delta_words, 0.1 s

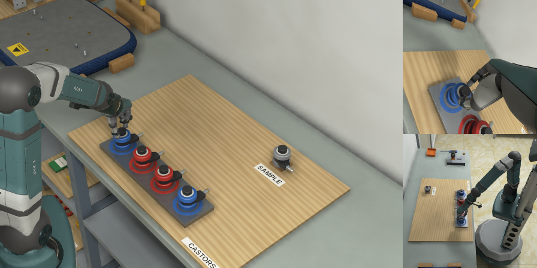R -229 1172 1358, 0 100 0, 38 0 92, 19, tips 15 23 124, 15 70 125, 7 44 68. Base. Camera 1264, 0 66 75, 100 0 0

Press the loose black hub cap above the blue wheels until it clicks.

R left 1 up 9 near 1 tipaway 0 open 1t500499500i500500500m499500505 B500500500
